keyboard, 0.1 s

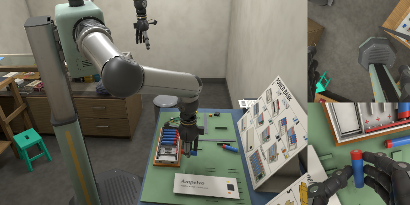R 95 665 745, 3 100 8, 29 -8 95, 14, tips 0 -17 145, 23 14 146, 0 14 146, -23 14 146. L -90 433 1477, 0 100 0, 34 0 -94, 126, tips 0 76 145, 23 -74 147, 0 -74 147, -23 -74 147. Base. Camera 735, -3 50 87, 100 7 0

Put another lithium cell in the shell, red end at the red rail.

R> a3 r1 w4 q8 l1 x14
